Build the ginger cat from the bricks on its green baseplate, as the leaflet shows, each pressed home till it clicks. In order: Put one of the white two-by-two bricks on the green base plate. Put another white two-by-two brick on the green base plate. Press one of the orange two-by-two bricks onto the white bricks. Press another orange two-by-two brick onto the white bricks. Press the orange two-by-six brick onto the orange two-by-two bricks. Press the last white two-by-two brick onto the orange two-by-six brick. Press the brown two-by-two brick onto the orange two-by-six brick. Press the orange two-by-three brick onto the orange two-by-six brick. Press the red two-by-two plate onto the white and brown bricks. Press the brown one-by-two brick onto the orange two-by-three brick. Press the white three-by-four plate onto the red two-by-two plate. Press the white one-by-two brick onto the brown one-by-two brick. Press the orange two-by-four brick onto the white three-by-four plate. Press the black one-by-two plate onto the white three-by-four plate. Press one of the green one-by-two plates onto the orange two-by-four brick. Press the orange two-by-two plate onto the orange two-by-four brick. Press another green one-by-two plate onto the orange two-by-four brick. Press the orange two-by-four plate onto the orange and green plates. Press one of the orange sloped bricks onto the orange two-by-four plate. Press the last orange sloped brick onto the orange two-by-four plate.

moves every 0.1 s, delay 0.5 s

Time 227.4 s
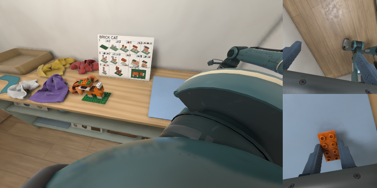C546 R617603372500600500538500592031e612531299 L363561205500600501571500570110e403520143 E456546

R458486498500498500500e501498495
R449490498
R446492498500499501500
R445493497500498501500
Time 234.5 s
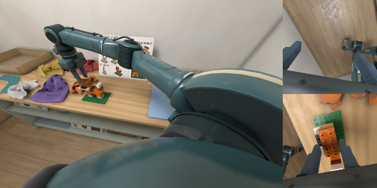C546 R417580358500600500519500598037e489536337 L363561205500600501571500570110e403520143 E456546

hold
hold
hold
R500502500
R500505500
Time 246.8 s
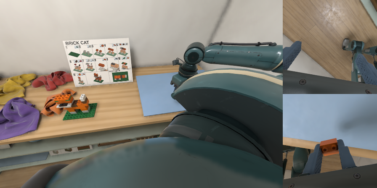C546 R543590338500600500583500556031e611526300 L363561205500600500571500570110e403520143 E456546

R442491495500488501500
R444491495500487501500e438513538
R444492496500487500500
R444492496500488500500
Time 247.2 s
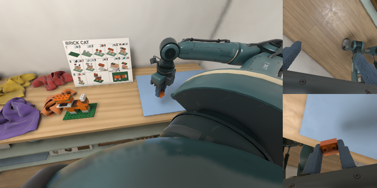C546 R520586336500600500571500571031e597534327 L363561205500600500571500570110e403520143 E456546

R444492495500488501500
R444491495500487501500e440494510
R444491496500487500500e444487506
R444492496501487501500e446481502
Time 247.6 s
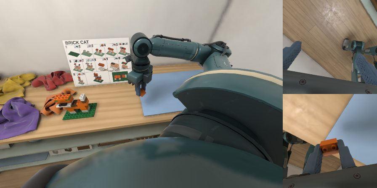C546 R496581334500600500557500582031e571541347 L363560205500600500571500570110e403519143 E456546

R445493496501488501500e449486497
R444491496500488501500e447488492
R443492496500487501500
R444494496500487501500
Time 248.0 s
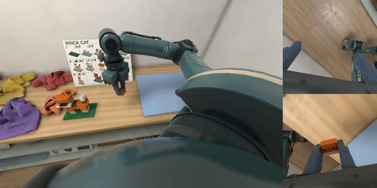C546 R472579332501600499540500591031e544544354 L363561205500600500571500570110e403521143 E456546

R444496497500487501500
R444498497501487501500
R443499497501487501500
R444500496501488501500
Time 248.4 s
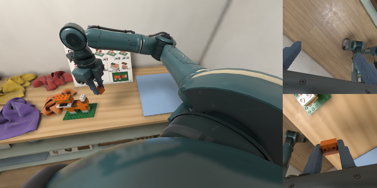C546 R448574329501600500523500597031e521536353 L363561205500600500571500570110e403520143 E456546

R447502497500488501500
R451505498500489501500
R467512499501493501500
R483517500501496501500
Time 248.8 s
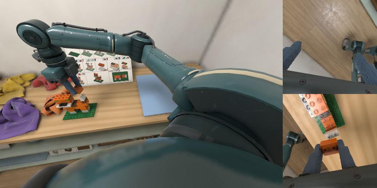C546 R425573327501600500504500600031e499534344 L363561205500600500571500570110e403520143 E456546

R494513502
hold
hold
hold
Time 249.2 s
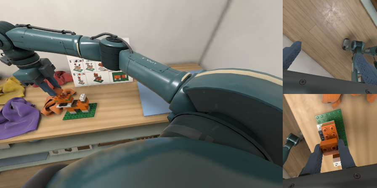C546 R403574325501600499488501599031e479531327 L363561205500600500571500570110e403520143 E456546

R500503501
R499505501
R499506501
R498504500
R498503500
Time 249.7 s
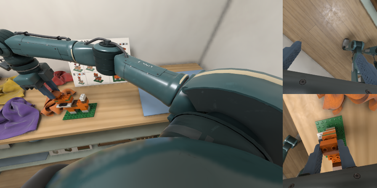C546 R401578325500600500486500599031e475533323 L363561205500600500571500570110e403520143 E456546

R498504500
R499506500
R500508500
R500511500
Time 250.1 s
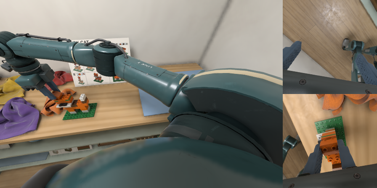C546 R400580326500600500486500599031e475534322 L363561205500600501571500570110e403520143 E456546

R500512500
R500511500
R500510500
R500506500
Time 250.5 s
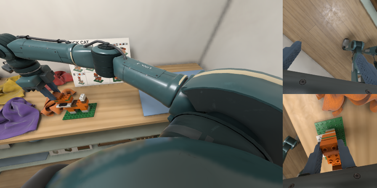C546 R399581326500600500486500599031e474535322 L363561205500600501571500570110e403520143 E456546

R500503500
R500502500
hold
hold
